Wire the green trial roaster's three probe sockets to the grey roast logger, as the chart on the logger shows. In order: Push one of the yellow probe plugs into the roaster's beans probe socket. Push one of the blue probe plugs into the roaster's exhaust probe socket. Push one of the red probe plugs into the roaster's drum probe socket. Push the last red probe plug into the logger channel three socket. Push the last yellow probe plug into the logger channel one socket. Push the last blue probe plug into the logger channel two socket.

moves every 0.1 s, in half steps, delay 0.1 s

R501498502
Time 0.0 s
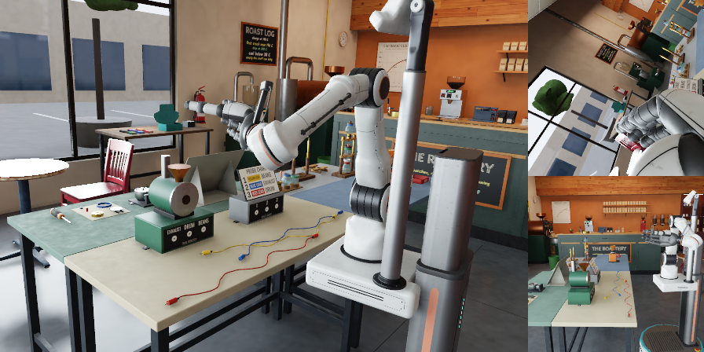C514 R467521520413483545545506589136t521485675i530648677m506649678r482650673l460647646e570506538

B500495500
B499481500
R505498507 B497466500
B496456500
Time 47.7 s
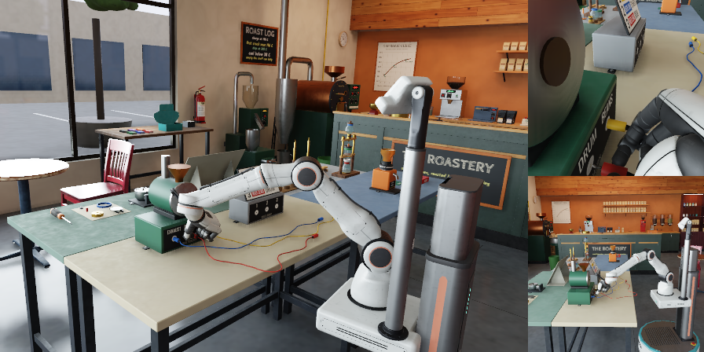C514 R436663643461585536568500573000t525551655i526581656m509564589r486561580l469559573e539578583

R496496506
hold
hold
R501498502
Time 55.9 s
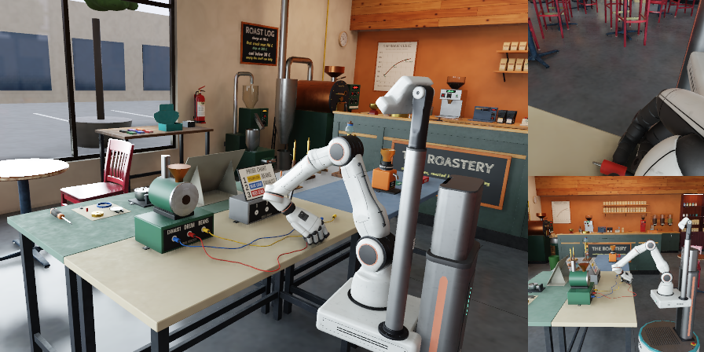C514 R563674681528584546581505442002t525550655i526584655m509562606r486557594l470556584e574562606

Rt500505497i500496498m500499495r500500496l501500496
Rt501508497i501494498r500500496
Rm500500495r500500496l501501496
Ri501494499m500500495r500500496l501501496
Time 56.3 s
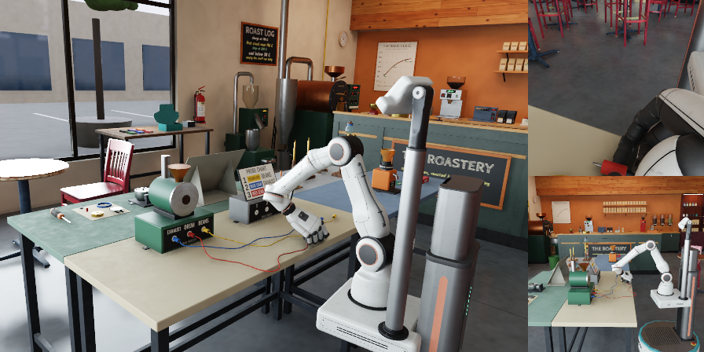C514 R563674681528584546581505442000t525551653i526583654m509561601r486557590l470556581e574562607

Rm500500496r500501496
Rt500507497m500500496r500501496l500501497
Ri500494498m500500496r500501496l500501497
R501496502503500501500m500500496r500501496l500501497
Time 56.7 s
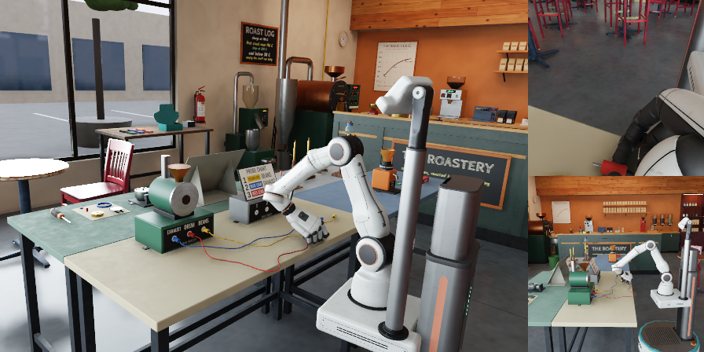C514 R563674681528584547581505442000t525552653i526583654m509561594r486558584l470558576e574562606

R501484502503500503500m500501496r499501497l500501497
R499472503505496507500
R499464504505488509500t501504499i501495499m500502498r499502498l500501498
R498462511505478509500t501502500i501498500
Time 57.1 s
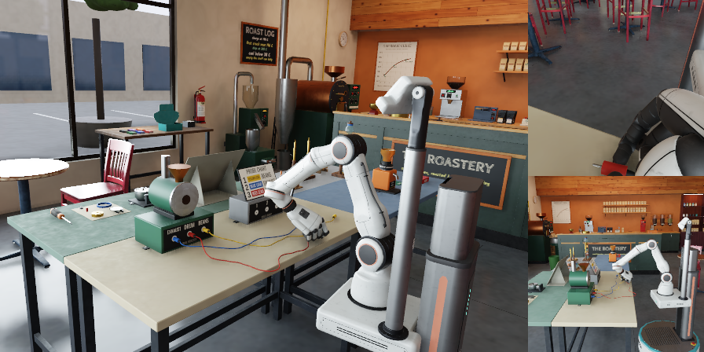C514 R563669682523584550583510446000t524552654i526583656m509563590r486559581l469559573e577559602

R492460526506470511500r500502499
R486464539503466509500i500497499
R484472549503464508500l500500501
R479478554504462505500t500504498i500496498
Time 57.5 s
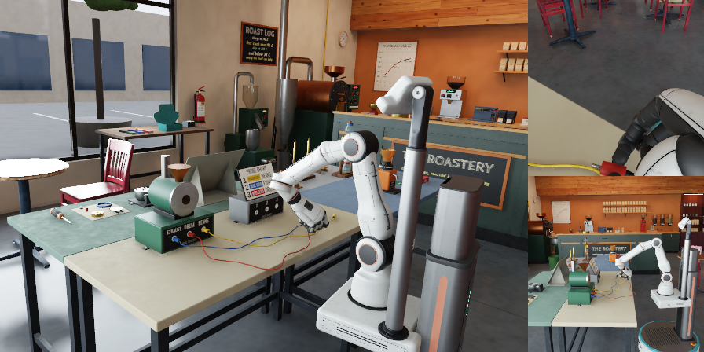C514 R559662691504583555593517468001t525551654i526583656m509563589r486560580l469559572e584555596

R478480557504462505500i500497498
R477484559503462503500i501496498l501500500
R476486562504460501500t501505498i501495498
R476488564504460499500t501506497r500501499
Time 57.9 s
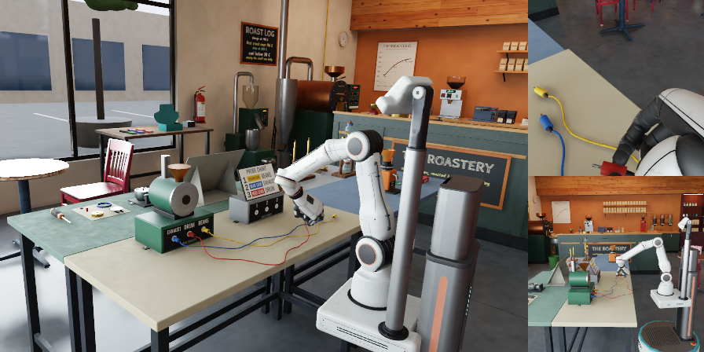C514 R553659704486582555598519496001t524551654i526583656m509563589r486560580l469559573e587555595

R474488565504460499500t501507497i501494497
R475492566505462496500t501508497i501493497
R475492566505462496500t501507497
R474496565504462494500t501508497i501492496
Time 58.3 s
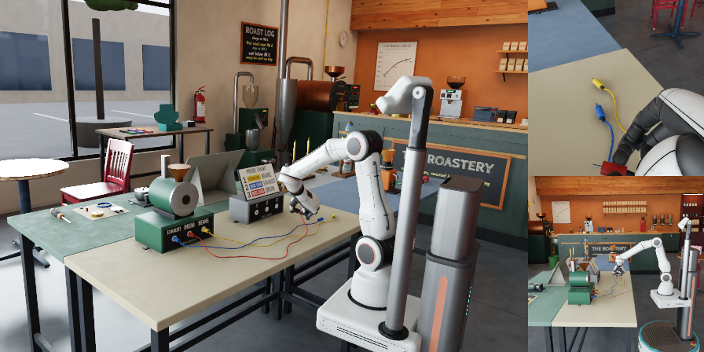C514 R546657718473582551595516525000t524552654i526583656m509563589r486561580l469559572e586555598

R474496565506462494500
R473500567505462492500
R473502567507462491500
R472506563507464491500
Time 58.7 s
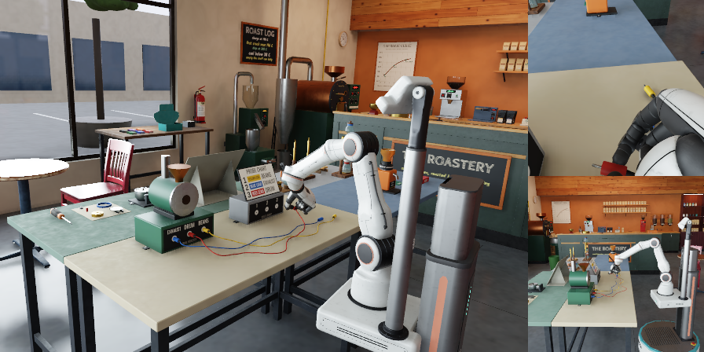C514 R539657732465583544585509551000t524552654i526583656m509563589r486561580l469559572e585558604

R472508559507464491500
R473512550505468492500
R476518539504472492500
R478518527504480494500
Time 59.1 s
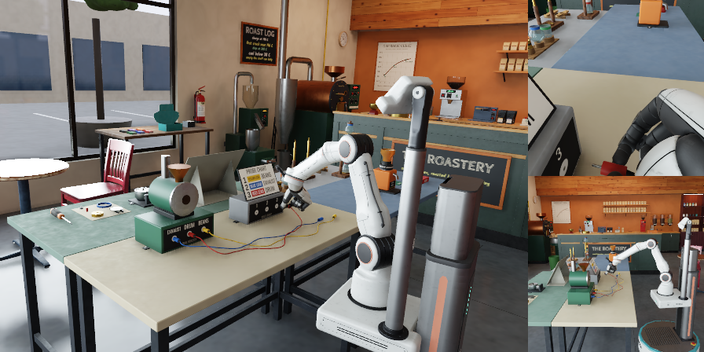C514 R534660742461584538572503569000t524552654i526583656m509563589r486561580l469559572e583560610

R483516517503488497500
R489512510
Rt501506497i501493497
Rt501504499i501496499m500501499
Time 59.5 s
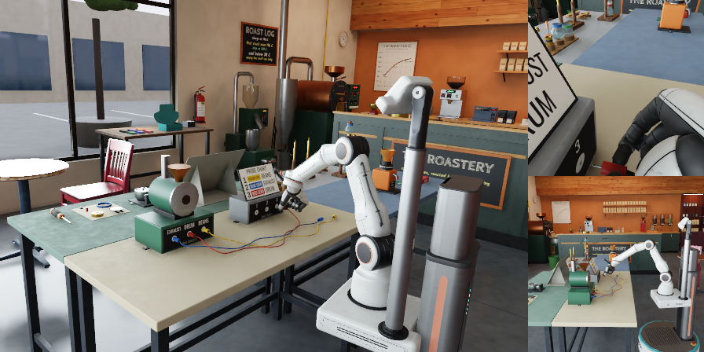C514 R530663745460585535566500575000t524552654i526583656m509563589r486561580l469559572e581563615

Rt501503499i501497499
Rm500500501
Rt500503499
R499498498i500496498r499500500
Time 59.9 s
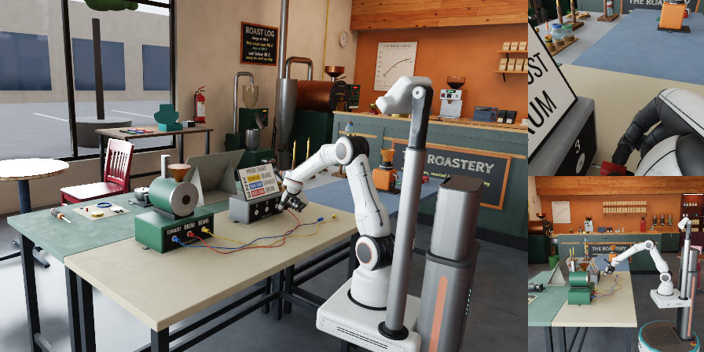C514 R530663745460584536567500575001t525552654i526583657m509564590r486561580l469559572e581563615

hold
hold
hold
R494496500500498500500t501506497i501494497m500500501r500500501l501499501
R488494502t501508496i501493496
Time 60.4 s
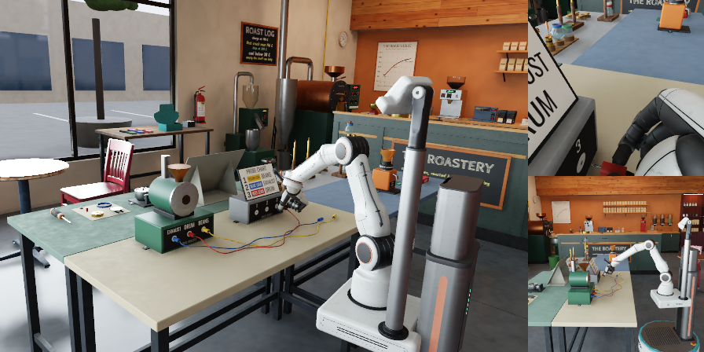C514 R530663745460584535566500575001t524551654i525583656m509564590r485561580l469559573e581563615

R489496504m500500499r500500499
R493496505i502492497l500501499
R495498504t501507497
R495498504i501493497r500501499
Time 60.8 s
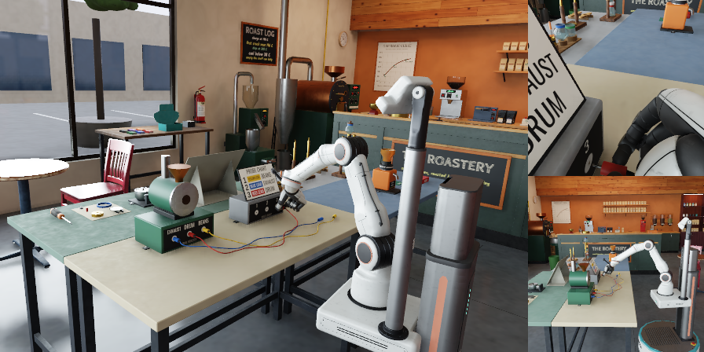C514 R528663746460584535566500575000t524552654i526582656m509564589r485561580l469559573e580564616

R495498504
R495498504
Rt502508497i502492496
Rt503510496i502490495
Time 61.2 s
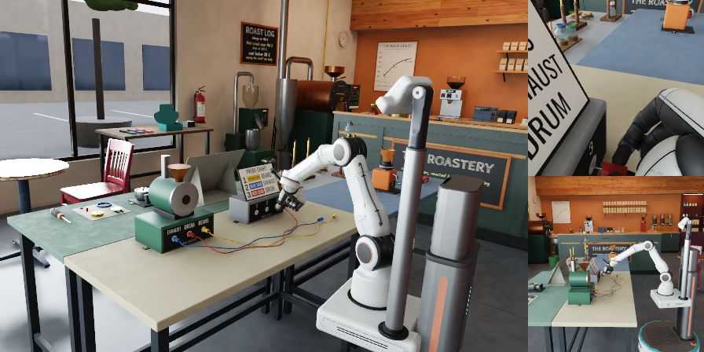C514 R527663747460585535566500575000t523552654i526582656m509564589r486561579l468560572e579564617

Rt503512495i502489494
Rt503514494i502487493
Rt504516492i503485492
R499498498t504517492
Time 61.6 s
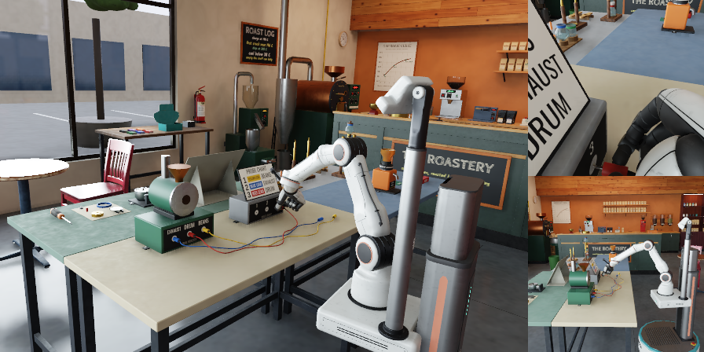C514 R527663747460584535566500575000t523552654i526582656m509564589r486561579l468560572e579564617

R503500497
R504500499
Rt503515493i502486493m500500499
R499498503t502510495i501490495r500501499l500500499
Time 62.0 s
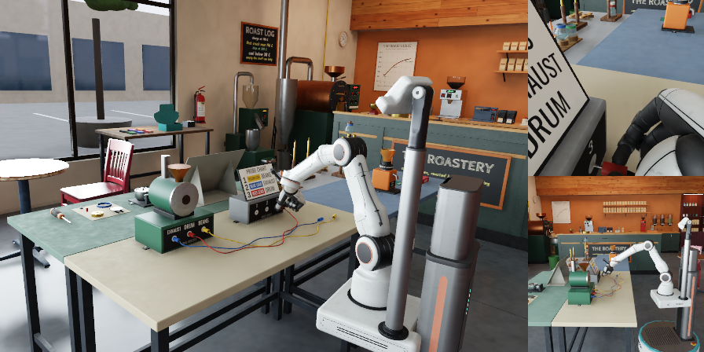C514 R527663747459584535566500575000t524553654i526582656m509564589r486561579l468560572e580564617

R497498503t502507497i501493497m500501499
Rl501500500
R499498498
Rm500500501
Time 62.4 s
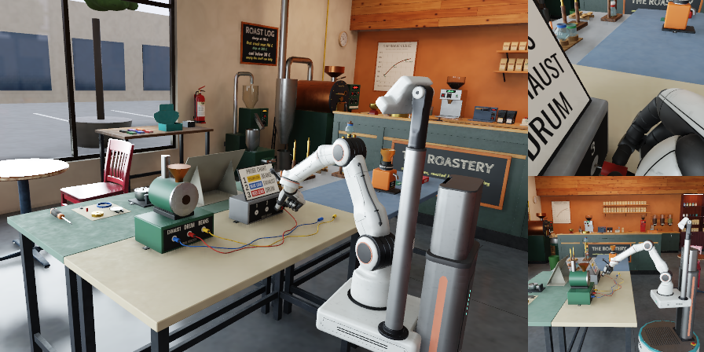C514 R527663748460584535566500575000t524552654i526582656m509565588r486562579l468560571e579565617

hold
Rt502509496i502492496m500499501r500499501
R496498501500504500500t502513494i502488494
R491498505500506500500i502487493
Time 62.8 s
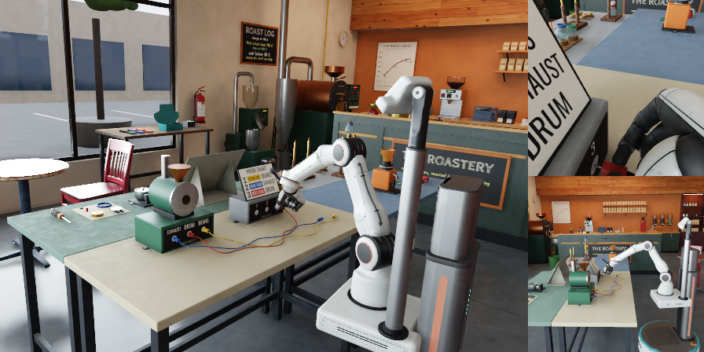C514 R527663748460584535566500575000t524552654i526582656m509564589r486561579l469560572e579565617

R488496507500504500500t503516492i503485492
R488496507500504500500t504519491i504482491
R488496507t504522489i504480489
R484496508t505524487i503476486r499500499
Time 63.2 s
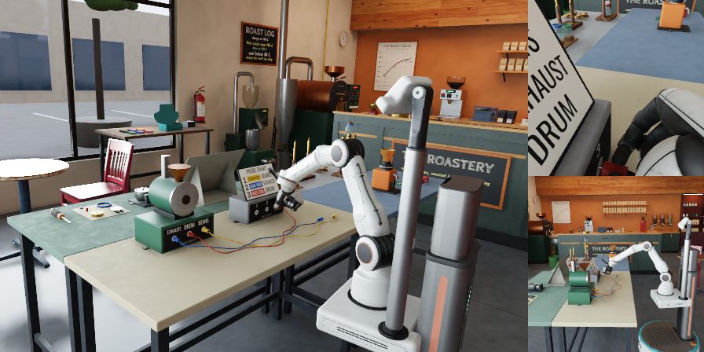C514 R525663749461585536569501572000t524553654i528582656m509564589r486561580l469560572e577566618

R484498508t507527485i502473483
R488500507t508529482i505471480
hold
Rt508529483
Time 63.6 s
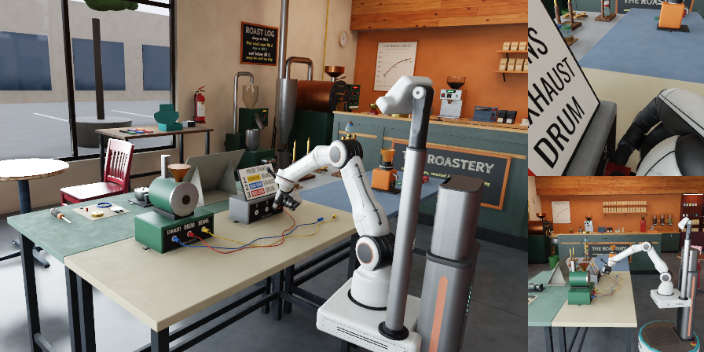C514 R523663750461584537569501572000t522554653i526583657m509564589r485561579l469560572e576567619

hold
hold
R494498502
R497498499
R499498498
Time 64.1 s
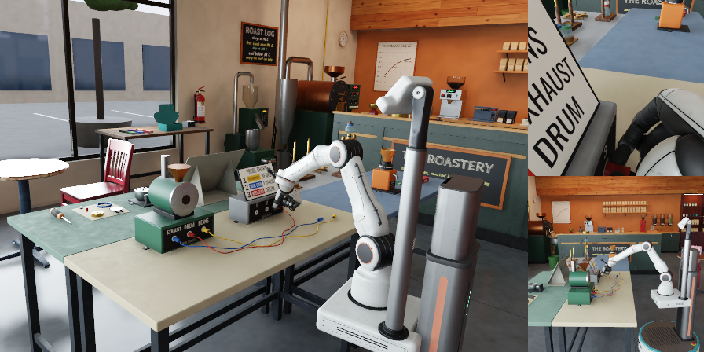C514 R524663750461584537569501572000t522554654i526583657m509564589r485561579l469560572e577566619

R503498497
hold
Rt508527484i506472482m500500499
Rt508525486i505475484r500501499
Rt507521489i504479487m500501497r500502498l500501499
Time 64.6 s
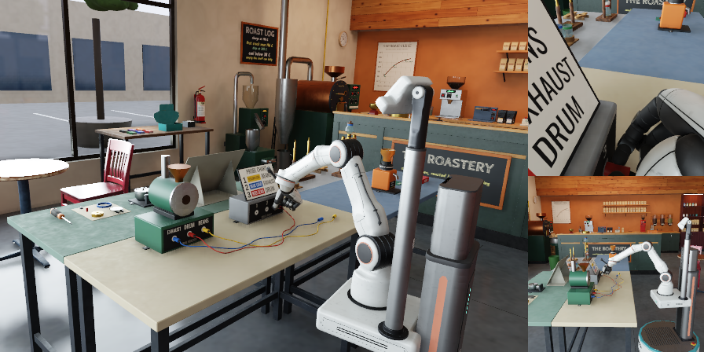C514 R524663750461584537569500572000t522554654i526582657m509564589r485561579l469560572e577566619

Rt506517492i503482490m500501498
R501498497t506516492i503483490r500500499
Rt505515493i503485492m500500501
Rt503508497i502492496
R499498498t499500500i500499500m500500499
Rt500499500i500501500m500500499
